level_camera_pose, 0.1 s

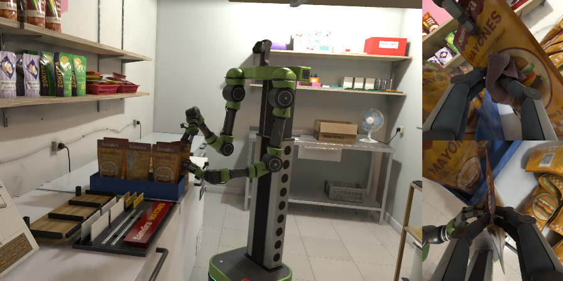R -141 396 2007, -35 91 -24, -58 0 82, 0, tips 0 -5 146, 12 8 148, -12 8 148. L -130 496 1973, -85 -32 41, 9 68 73, 1, tips 0 12 145, 12 -6 147, -12 -5 147. Base. Camera 1477, 1 17 99, 100 -6 0
R465599752465591476442500582000t500500500i500500500m500500500 L468624743415468541509568573001t500500500i500500500m500500500 B500500500

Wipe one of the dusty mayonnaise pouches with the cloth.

Rt500521489i500483493m500483492 L471621746412468534503568573000t500477489i500519490m500518491
